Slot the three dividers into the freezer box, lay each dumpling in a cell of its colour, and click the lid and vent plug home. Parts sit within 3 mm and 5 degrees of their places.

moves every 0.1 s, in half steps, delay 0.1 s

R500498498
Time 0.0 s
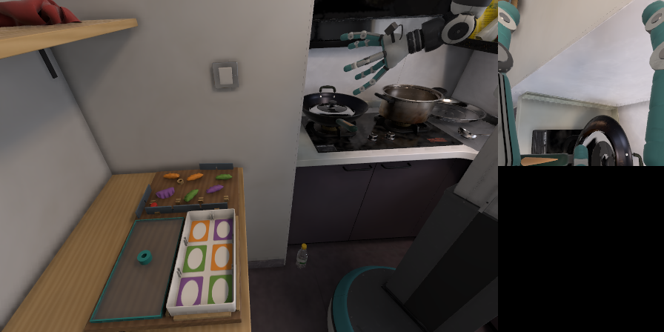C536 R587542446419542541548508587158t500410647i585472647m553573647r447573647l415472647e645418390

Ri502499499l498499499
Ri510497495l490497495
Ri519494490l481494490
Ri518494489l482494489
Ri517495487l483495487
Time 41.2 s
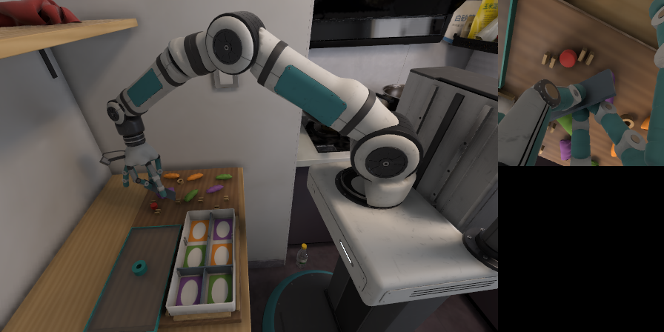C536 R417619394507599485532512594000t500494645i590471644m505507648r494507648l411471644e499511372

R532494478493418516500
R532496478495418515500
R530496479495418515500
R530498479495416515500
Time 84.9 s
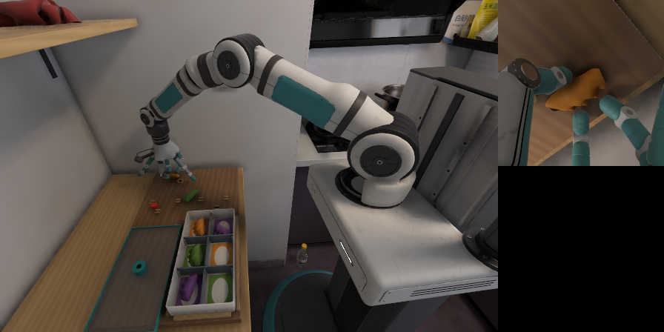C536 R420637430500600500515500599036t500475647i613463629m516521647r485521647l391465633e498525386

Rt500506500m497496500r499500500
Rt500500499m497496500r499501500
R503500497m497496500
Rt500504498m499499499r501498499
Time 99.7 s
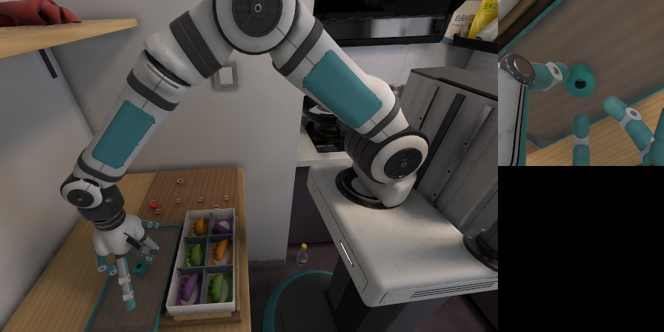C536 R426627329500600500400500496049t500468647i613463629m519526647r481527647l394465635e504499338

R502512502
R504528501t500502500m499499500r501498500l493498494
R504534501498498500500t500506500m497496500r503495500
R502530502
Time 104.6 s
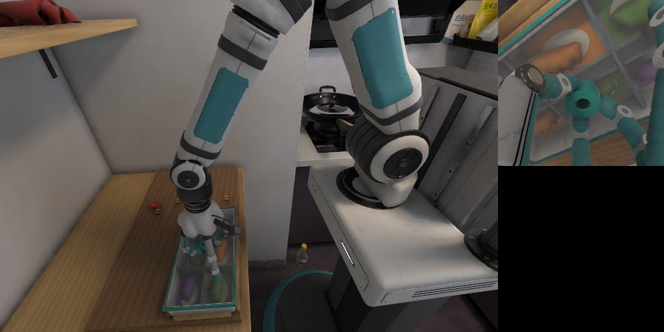C536 R470626339498600500400498491027t500481645i590471645m513519646r487517646l411471645e530480343

Rt500511494m493491495r507491495
R502496502t500499500m500499500r501500500
Rm500501500r500501500
Rt500500499
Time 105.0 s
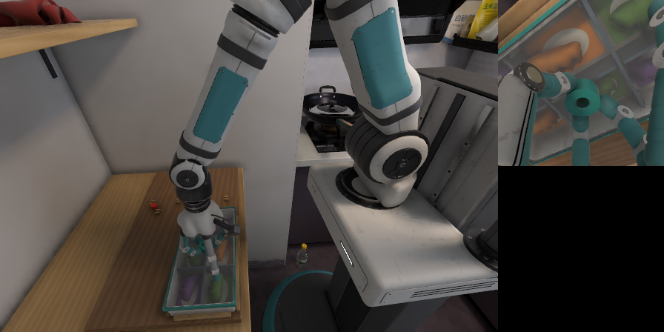C536 R470625339498600500400498491032t500478646i590471645m515520647r486519647l411471645e530479343

Rm500500499r500500499
Rt500498499m501501499r499501499
Rt500493500i508498496m504505499r496506499l492497496
Rt500490501i513496492m505507500r495507499l487496493
Rt500493501i513496492m503504500r497505500l487496492
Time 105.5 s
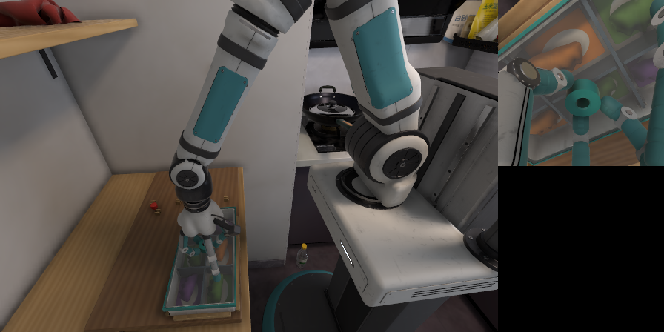C536 R470625339498600500400498491043t500471645i596469642m518525646r482524646l404469642e530479343

Rt500497501i513496491m501501501l487496491
Ri509497493l489496492
Ri508497493l492497493
Rl495498496
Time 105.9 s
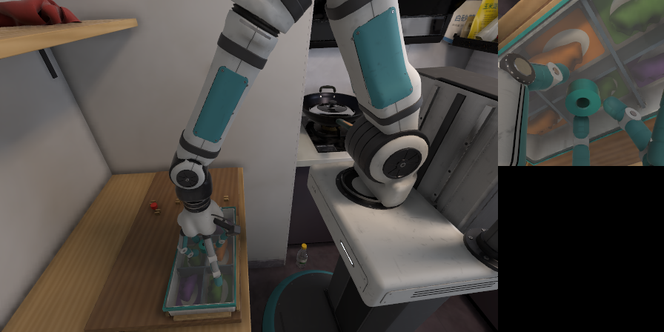C536 R470625339498600500400498491048t500468646i609465632m519526647r481526646l390464632e530479343

Ri504499497
R500496502
R492482510500498500500t500502499i500500501m499498499r500499500
R482470521500494500500t500506498i497501503m496495498r503496499l503501503
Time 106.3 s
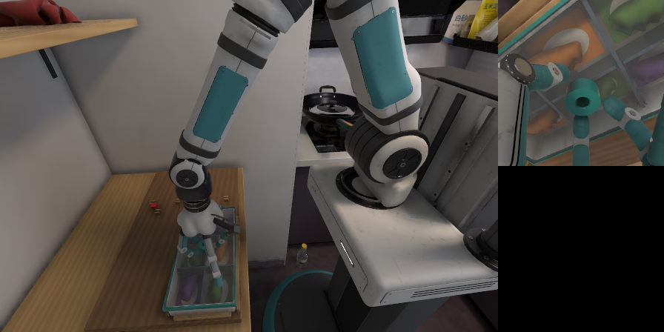C536 R470624339498600500400498491047t500469646i613463629m519525646r481526646l387463629e530479343

R461474538500488500500t500501500i499500500m499499500r501499500l500501500
R445484554500484500500t500504499i500500499m498497499r502497499l501500501
R433498565500482500500t500498501i502499498m501501501r499501501l499500499
R427506568500480500500t500501500i503499497m499498500r501499500
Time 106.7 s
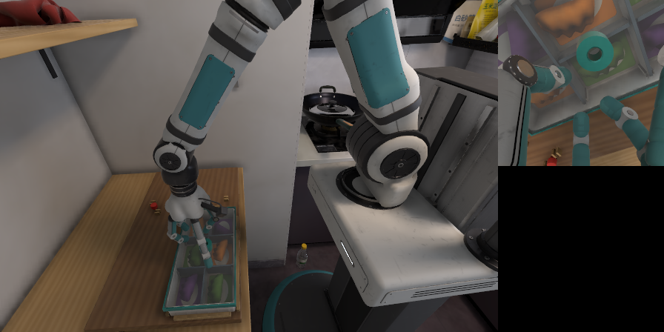C536 R458621349499600500402499480040t500473645i609465633m516523646r483524646l389464631e526481347

R427510568500478500500t500509496i501500499m495493497r505492497l501500500
R427512568500478502500t500501501i503499497m499499501r501499501l498499498
R428514570500480502500t500501500i503499497m499499500r501499500l498499498
R428514570500480500500t500505498i500500499m496495498r503495498l499500499
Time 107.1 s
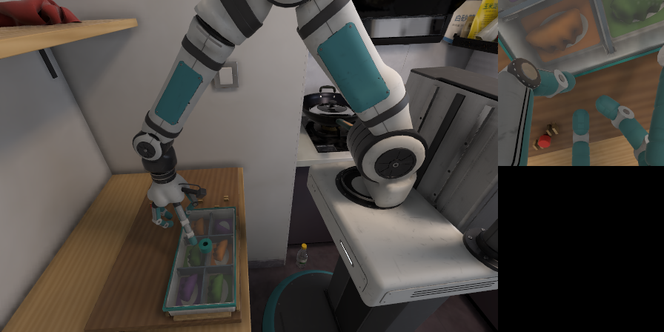C536 R442623363499600499406499465034t500475645i610464632m515520646r485521646l390464632e515489354

R427514568500480500500t500498501i503499497m501501501r499501501l497499497
R427516568500480502500t500502499i502499498m498498499r502498499l498500498
R427514566500480502500t500495503i505498495m502503502r498503502l496499496
R431514565500480502500t500500501i504499496m500499500r500499500l497499497
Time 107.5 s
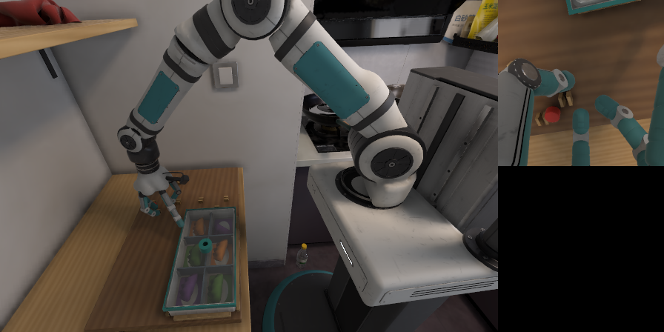C536 R426627378499600498413499451031t500476645i609465633m513518645r486519645l391465633e504500361

R441512555502484502500t500507497i501500499m496494497r504494497l499499499
R455508543502488502500t500499501i504499496m501501501r499501501l496499496
R476502522500492502500t500497502i502499498r499502502
R494500508
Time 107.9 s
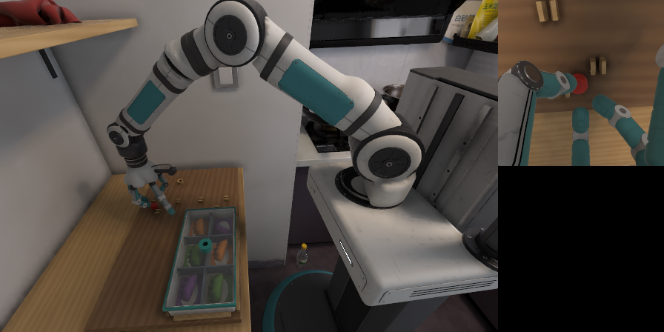C536 R416629387499600499418499443028t500478645i608465634m513517645r487518645l391465632e499508365

hold
Rl496498496
Ri504499496
hold
Ri503499498
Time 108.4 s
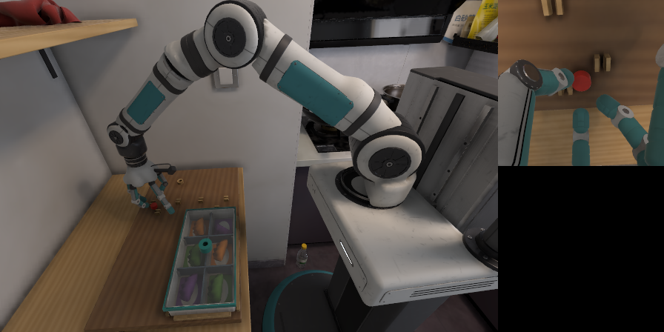C536 R416629387499600499418498443034t500475647i608465634m514520647r485520647l389464631e498509365

hold
R502498498i504499496
Ri504499496
R502498500
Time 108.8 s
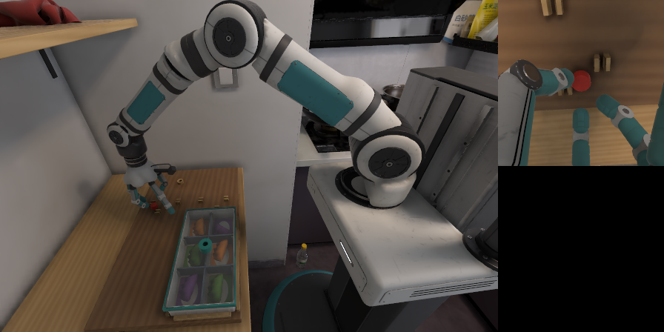C536 R416629387499600499418498443034t500475647i610464632m514520647r485520647l389464630e498509365

hold
R504504501
R506516501
R506524501t500504500m498497500r502497500l499500499
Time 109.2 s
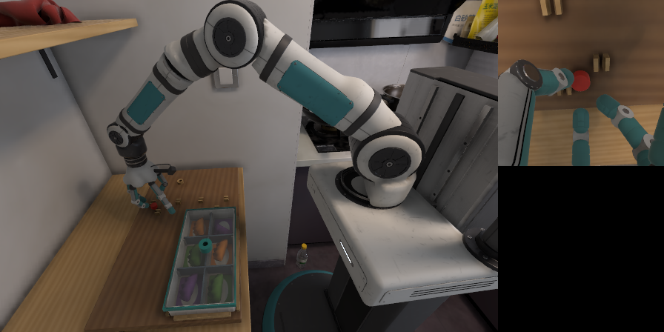C536 R416630387499600499418498443034t500475647i613463629m514520647r485520647l389464630e498510366

R502526502t500505500m497496500r503496500
R502518500t500506500m497496500r503495500
R502508500t500505500m497496500r504495500
Rt500505500m497496500r504495500
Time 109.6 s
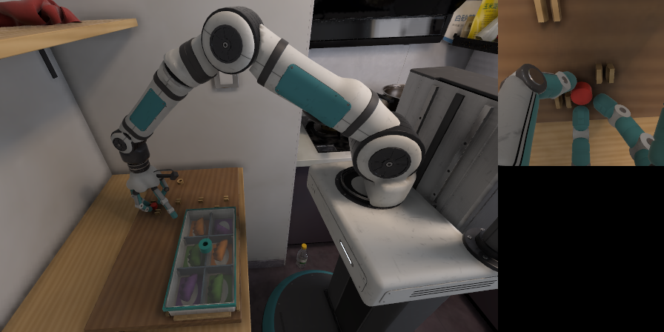C536 R416635387499600499418498443024t500481647i613463629m512516647r488516647l390464632e497512366

Rt500506500m497496500r504495500
Rt500501499r501499499
Rt500516490i497501503m491488491r510486490l499500499
Rt500531476i495502505m483476479r518475478l502500501
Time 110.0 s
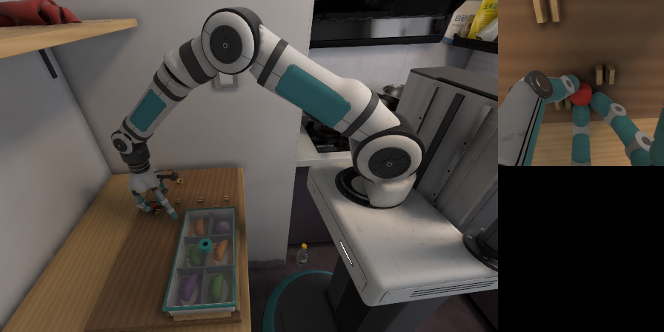C536 R416635387499600499418498443018t500483647i613463629m510514648r490514648l390464632e497512366

Rt500539464i494502505m478470469r523469468l504501504
Ri494502505l505502504
Rt500537466i494502505l505502504
Ri494502505l505502504
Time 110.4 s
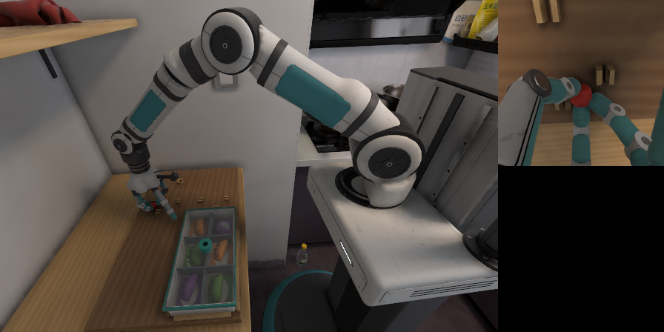C536 R416635387499600499418498443014t500486645i607466634m509513646r491513646l395466636e496512366

R504482499t500536467i494502504l505502504
R505456497i494502504l502501502
R516434488i494502504
R529424475i493502504
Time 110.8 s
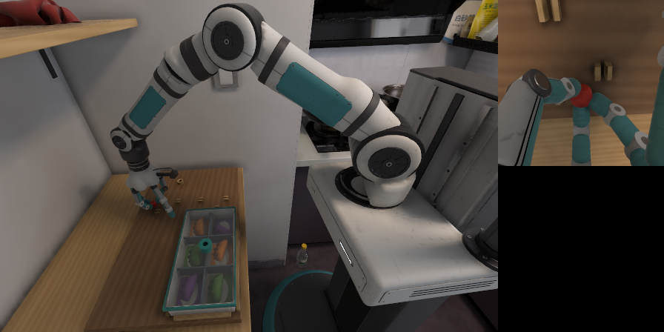C536 R417629386498600499418498443014t500486645i599468640m509513646r491513646l401468640e500507365

R544430459
R561444445
R573466434t500536468i497501501l499499499
R580482428
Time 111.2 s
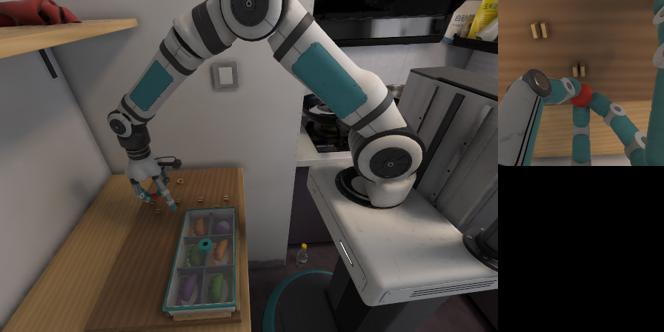C536 R427616377498600499418498443014t500486645i593470644m509513646r491513646l402468641e511493358

R583494425i497501501
R583500425
R583502425
R585502423
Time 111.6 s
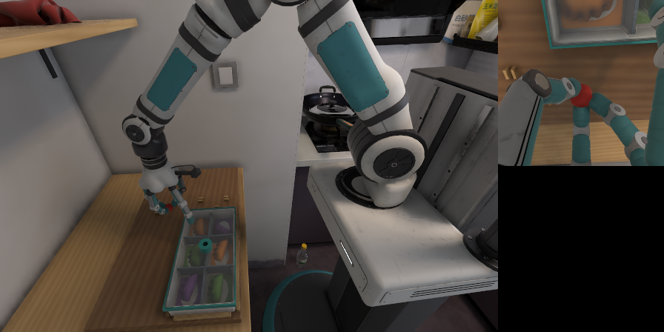C536 R445616361498600499418498443014t500486645i590471645m509513646r491513646l403468642e522484351

R585502425
R583502425
R575502434
R563502444
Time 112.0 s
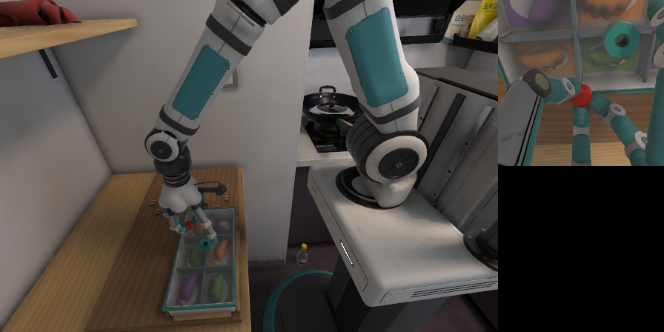C536 R462616345498600499418498443014t500486645i589471645m509513646r491513646l403468642e533478345

R543500463
R521500485
hold
hold
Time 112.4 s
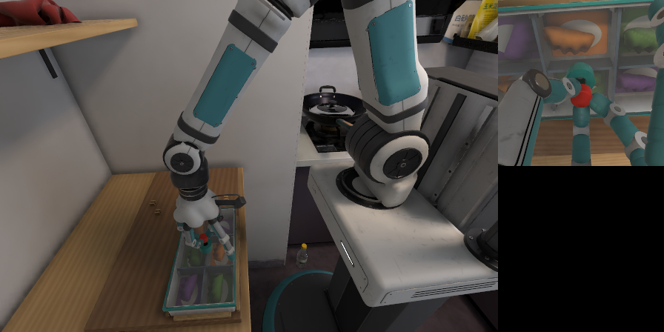C536 R470617338498600499418498443014t500486645i589471645m509513646r491513646l403468642e537476344

R500498502
Rt500536469m478470469r522469468
hold
R502504502500500498500
R500512502
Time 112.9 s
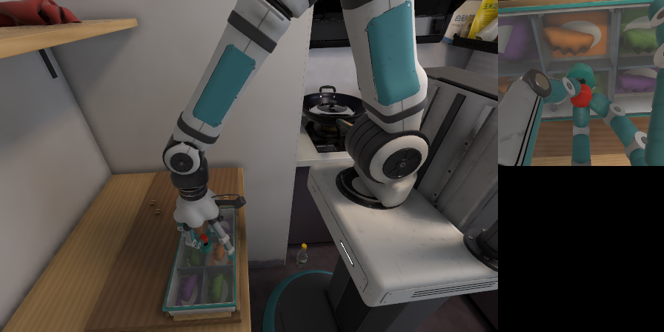C536 R470617338499600499418498443014t500486645i589471645m509513646r491513646l403468642e536477344

R500514502
R500512502
R502512502
R502514502
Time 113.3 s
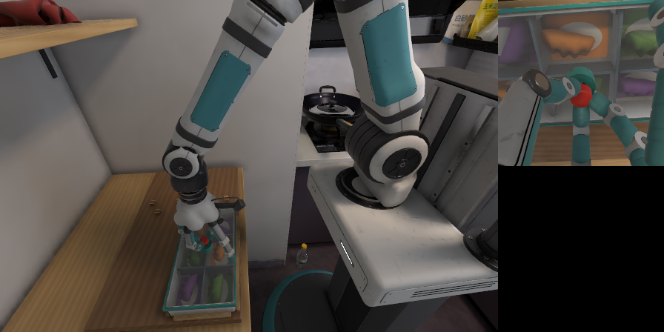C536 R470620338500600499418499443014t500486645i589471645m509513646r491512646l403468642e533478344

R502514502
R502518502
hold
hold
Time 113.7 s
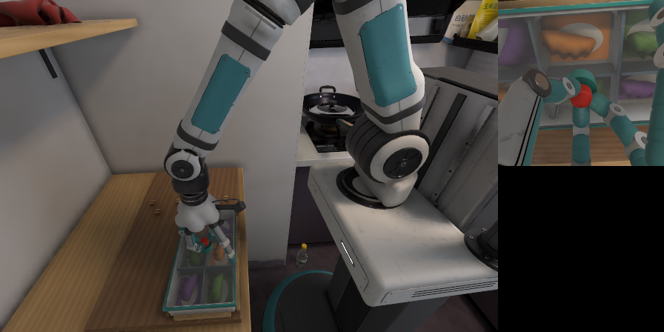C536 R470621338499600499418499443014t500485645i589471645m509512646r491512646l403468642e532478344

Rt500537466m479471471r522470470
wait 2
R502502502
R502496502t500530476m483477479r517476479l498499499
Rt500511493m494491494r507491494l499500500
